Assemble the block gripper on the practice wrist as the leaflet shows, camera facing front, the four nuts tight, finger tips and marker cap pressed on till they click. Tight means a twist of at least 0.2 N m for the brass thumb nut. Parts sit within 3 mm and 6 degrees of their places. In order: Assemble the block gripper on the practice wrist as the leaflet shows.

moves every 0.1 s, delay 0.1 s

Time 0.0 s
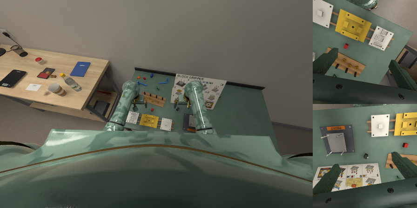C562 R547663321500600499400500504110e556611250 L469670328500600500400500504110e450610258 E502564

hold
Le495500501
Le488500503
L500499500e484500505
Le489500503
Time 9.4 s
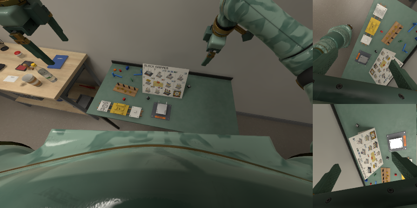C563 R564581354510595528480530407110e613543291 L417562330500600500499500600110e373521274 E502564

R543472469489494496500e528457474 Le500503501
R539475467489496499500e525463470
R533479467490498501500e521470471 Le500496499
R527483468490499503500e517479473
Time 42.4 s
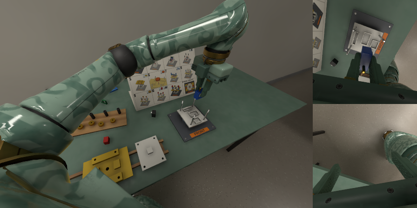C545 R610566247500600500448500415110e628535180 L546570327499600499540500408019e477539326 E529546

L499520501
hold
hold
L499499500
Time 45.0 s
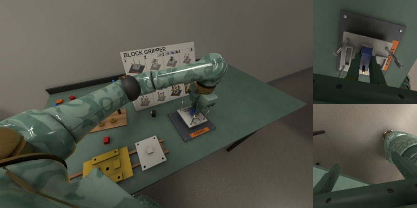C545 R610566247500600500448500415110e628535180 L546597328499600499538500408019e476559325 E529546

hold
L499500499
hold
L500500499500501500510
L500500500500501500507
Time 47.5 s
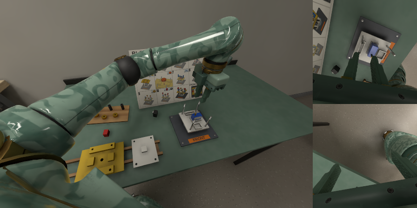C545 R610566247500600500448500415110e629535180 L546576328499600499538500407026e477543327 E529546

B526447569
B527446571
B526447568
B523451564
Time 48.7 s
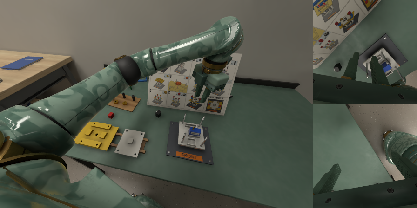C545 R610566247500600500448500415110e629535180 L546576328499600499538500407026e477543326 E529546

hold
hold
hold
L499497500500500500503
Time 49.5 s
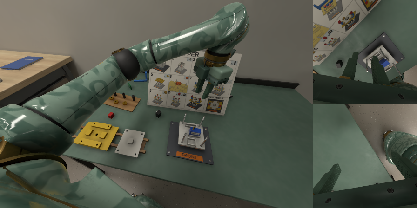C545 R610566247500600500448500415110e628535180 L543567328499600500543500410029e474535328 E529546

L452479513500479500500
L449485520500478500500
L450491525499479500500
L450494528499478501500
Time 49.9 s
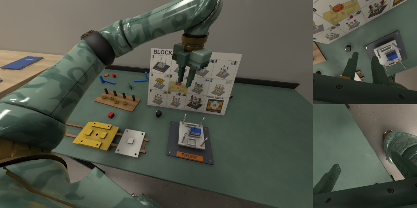C545 R610566247500600500448500415110e628535180 L522560336500600500568500427029e453528332 E529546

L451497529499478501500
L452500531500479501500
L453503532500479501500
L453505533500478501500
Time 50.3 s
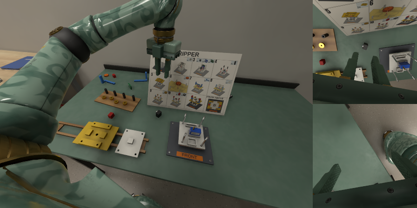C545 R610566247500600500448500415110e629535180 L502560349500600499588500452029e435527331 E529546

L455506534500478500500
L455508535501479500500
L457512534501479501500
L459514535500479501500
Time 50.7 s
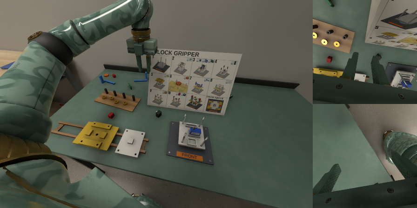C545 R610566247500600500448500415110e629535180 L483564364500600499598500482029e424530329 E529546

L460517536500479501500
L461520536501479500500
L464524536501478500500
L467527535501478500500
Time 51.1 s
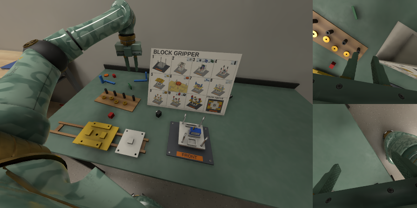C545 R610566247500600500448500415110e629535180 L467572380500600499599500514029e419535328 E529546

L472532535501479501500
L477535533501479501500
L484533526501479500500
L491529518501481500500
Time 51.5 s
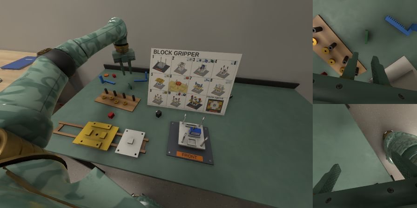C545 R610566247500600500448500415110e629535180 L457585392500600499591501541029e422539329 E529546

L497529510501488500500
L500530503
L501520500
L501507500501500500500
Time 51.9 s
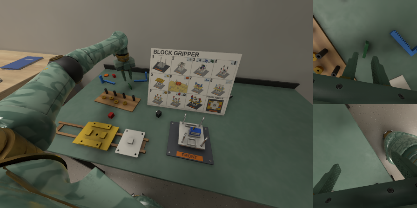C545 R610566247500600500448500415110e629535180 L455598396500600499584501554029e425545330 E529546

hold
hold
L500499499
hold
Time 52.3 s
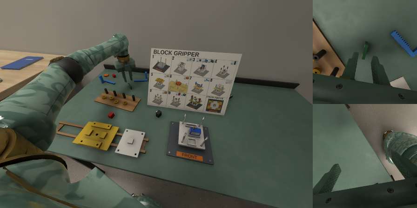C545 R610566247500600500448500415110e629535180 L455598396500600500584500554029e425545330 E529546

L500509499
L500527500
L501532500500501500500
L501522500
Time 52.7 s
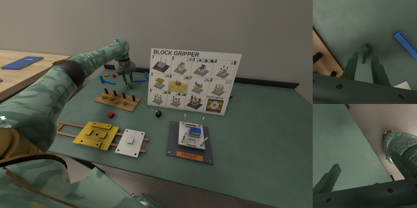C545 R610566247500600500448500415110e629535180 L456607396500600499584501554029e426549330 E529546

L500508499
L500501499
L499500500
hold
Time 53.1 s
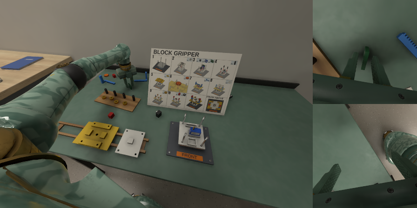C545 R610566247500600500448500415110e629535180 L456609396500600500585500553029e426551330 E529546

L500500500500500500471
L500499499
hold
hold
hold
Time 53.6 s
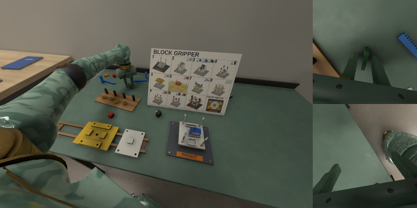C545 R610566247500600500448500415110e629535180 L456609396500600500585500553023e426551330 E529546

hold
hold
hold
L500495500
L500489500
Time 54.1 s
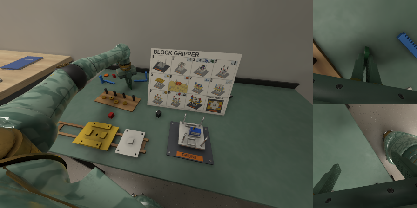C545 R610566247500600500448500415110e629535180 L456608396500600500585501553006e426550330 E529546

L501477494500498500500
L502463483500494500500
L505457473500492500500
L511459467499491500500
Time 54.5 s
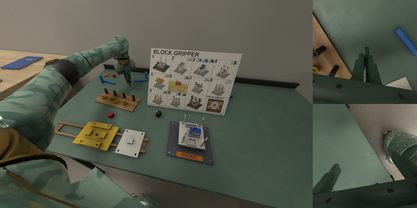C545 R610566247500600500448500415110e629535180 L457595390500600501581500559006e419545328 E529546

L519465464498491500500
L525470461498491500500
L528475460499491500500
L531478459499491500500
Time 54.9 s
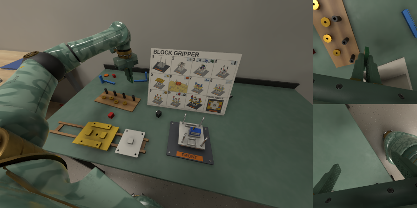C545 R610566247500600500448500415110e629535180 L467582374499600501572500569006e413539326 E529546

L532482459499491500500
L534485459499491500500
L536488459499491500500
L538490459499491500500
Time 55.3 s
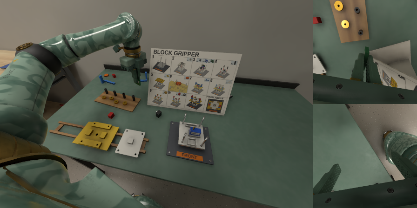C545 R610566247500600500448500415110e629535180 L481576357499600501562500578006e416533327 E529546

L538492460499491500500
L538493461499491499500
L539494462499491499500
L540496462499491500500
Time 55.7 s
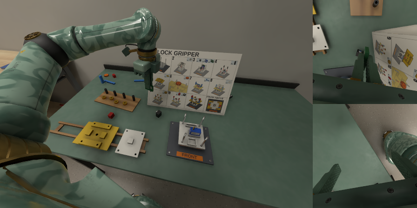C545 R610566247500600500448500415110e629535180 L497573341499600500551500586006e426528329 E529546

L541498462499491500500
L541499464500491499500
L541501465500491499500
L542502466500491499500
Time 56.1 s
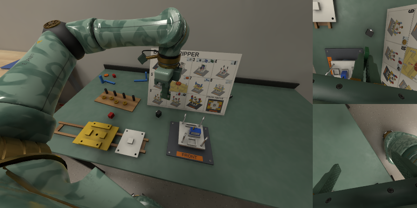C545 R610566247500600500448500415110e629535180 L514573325499600500539500592006e443522331 E529546

L544504468500491499500
L546507470500491500500
L542508475499491500500
L535508483500491499500
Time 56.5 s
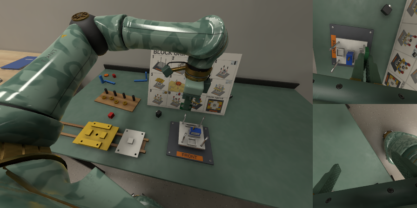C545 R610566247500600500448500415110e628535180 L533575313498600500526501597006e463519328 E529546

L522506491500493498500
L510503497
hold
hold
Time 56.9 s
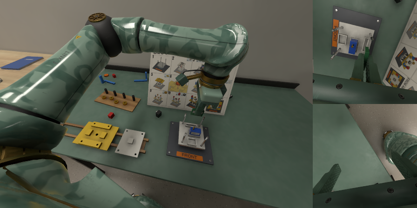C545 R610566247500600500448500415110e629535180 L539577311499600500520500598006e468520327 E529546

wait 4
L500499499
hold
hold
hold
L499504500
L499509501
L500520501
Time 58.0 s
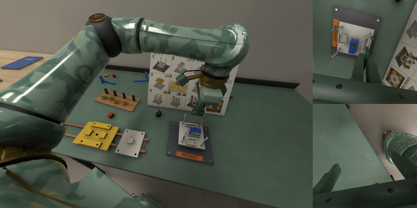C545 R610566247500600500448500415110e628535180 L539578311499600500520500598006e468521327 E529546

L500529500
L500534499
L499531499
L499521499
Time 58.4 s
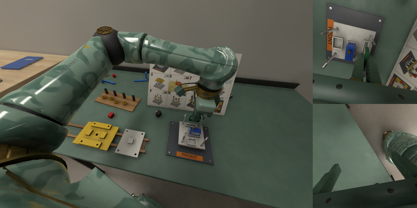C545 R610566247500600500448500415110e628535180 L539591311499600500520501598006e469529329 E529546

L500509500
L500504500
L500504500
L499505500
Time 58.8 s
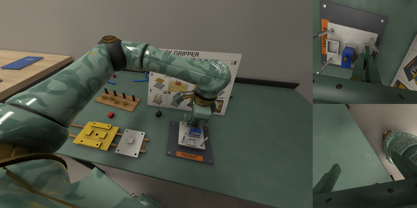C545 R610566247500600500448500415110e628535180 L539595311499600500520500598006e469532329 E529546

L499505499
L499504499
L500503499
L500501500
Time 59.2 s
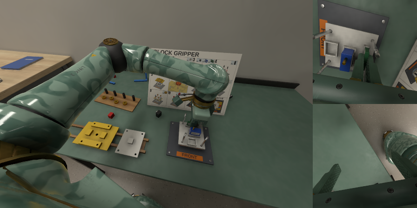C545 R610566247500600500448500415110e628535180 L539598311499600500520500598006e469533329 E529546

hold
hold
L500500500501500500510
L500500500501500500507
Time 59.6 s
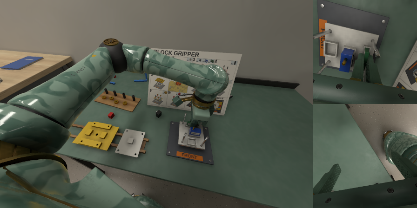C545 R610566247500600500448500415110e629535180 L539598311499600500520500598017e470533329 E529546

hold
hold
L499491499
L499477499
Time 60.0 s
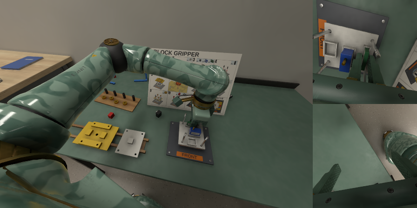C545 R610566247500600500448500415110e628535180 L539597311499600501520500598013e469532329 E529546

L500466500
L500462500
L491464505499503500500
L476470516500508500500
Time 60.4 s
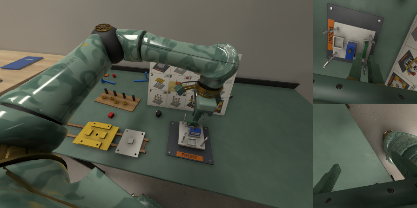C545 R610566247500600500448500415110e628535180 L538582312499600500522500598013e467523328 E529546

L463481525500512500532
L457495528500514501500
L456507529500514501500
L457517529500514501500
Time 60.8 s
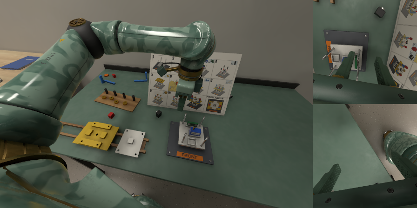C545 R610566247500600500448500415110e628535180 L521578323500600500540500592045e449524331 E529546

L459527526500514501500
L464536523500514501500
L473537518500514500500
L483533511500514500500
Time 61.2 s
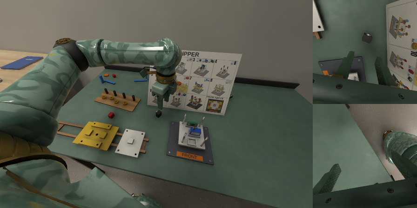C545 R610566247500600500448500415110e629535180 L506592333500600499558501581045e434537332 E529546

L491522505500510501500
L496510501500505501500
L499502500
hold
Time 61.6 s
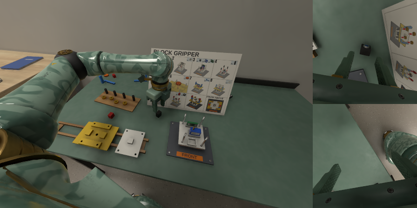C545 R610566247500600500448500415110e628535180 L504598334499600499566501575045e432541332 E529546

hold
L500518500
L500534501501501499500
L500530501
L499514500500501500460
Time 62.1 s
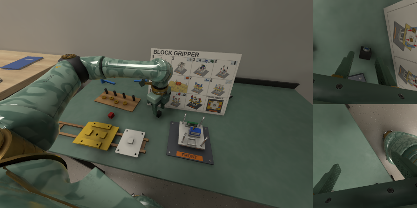C545 R610566247500600500448500415110e628535180 L504605335499600500566501575045e432546332 E529546

L500504499500500500460
L500501499500500500463
hold
L500499500
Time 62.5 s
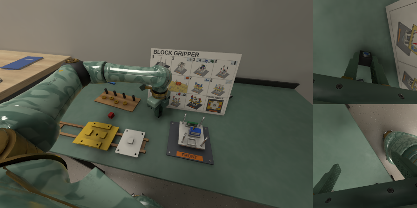C545 R610566247500600500448500415110e628535180 L504609335499600500567501574025e432548331 E529546

L500493500
L500484499500498500500
L501473497500487500500
L503465495500475500500
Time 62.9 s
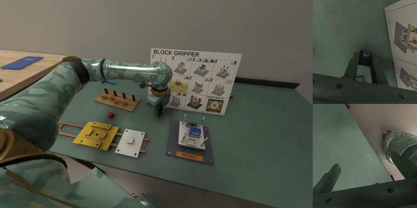C545 R610566247500600500448500415110e629535180 L504603334499600500561501580025e432544332 E529546

L506463492500470500500
L508464489500469500500
L510465485500469500500
L513467481500469500500
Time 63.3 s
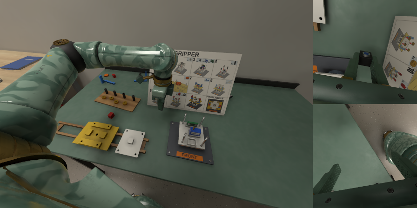C545 R610566247500600500448500415110e629535180 L508587330500600500519500598025e435531331 E529546

L516471478499469500500
L518475476499469500500
L519479474500468500500
L520483472500469500500
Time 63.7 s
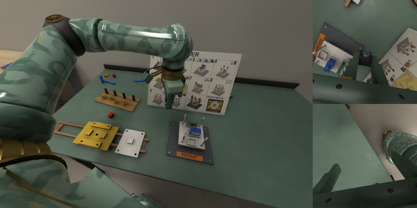C545 R610566247500600500448500415110e629535180 L515576320499600500473499596025e444517329 E529546

L522487470499469500500
L523491469499469500500
L523495468500468499500
L523498468500469499500
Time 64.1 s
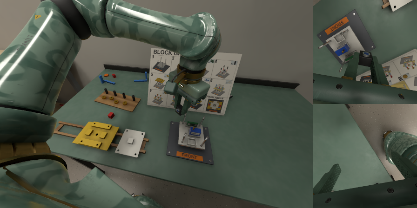C545 R610566247500600500448500415110e628535180 L525573307499600500432499574025e456506324 E529546

L522503469500469499500
L521507471500469500500
L517510476500469499500
L512510483500471499500
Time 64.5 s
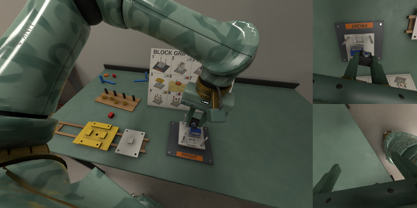C545 R610566247500600500448500415110e628535180 L533575295499600500407499536025e468499317 E529546

L506506491500482499500
L502502497
L500500500500499500500
hold
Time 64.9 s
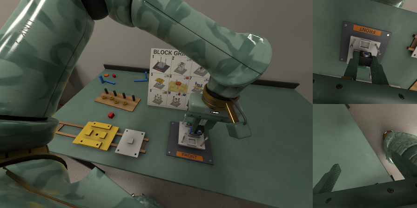C545 R610566247500600500448500415110e629535180 L535577293499600500402499520025e471498315 E529546

hold
L499503499
L499509499500501499500
L500519499
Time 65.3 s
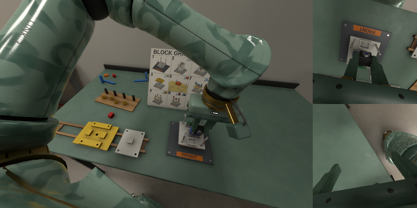C545 R610566247500600500448500415110e629535180 L535578293499600501402499520025e471498315 E529546

L500528499
L500533499
L499531500
L499520499
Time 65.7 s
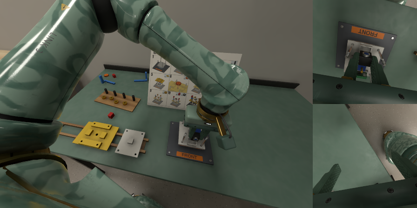C545 R610566247500600500448500415110e628535180 L535592293499600500402499521025e475505318 E529546

L499509499
L500504500
L500504500
L500505500
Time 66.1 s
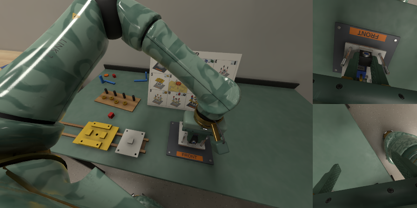C545 R610566247500600500448500415110e629535180 L535595293500600500402500521025e476507319 E529546

L499505499
L500504500
L500503500
hold
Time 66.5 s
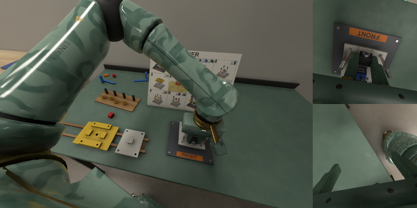C545 R610566247500600500448500415110e628535180 L535597293500600500402500521025e477508319 E529546

hold
hold
L499499499500500500510
L499499499500500500505
hold
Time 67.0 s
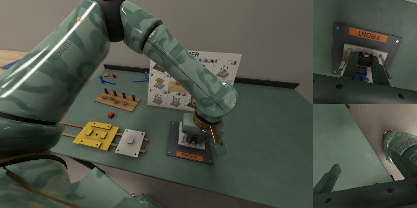C545 R610566247500600500448500415110e628535180 L535597293500600500402500521035e477508319 E529546

L500500500
L500492500
L500477500
L499465500
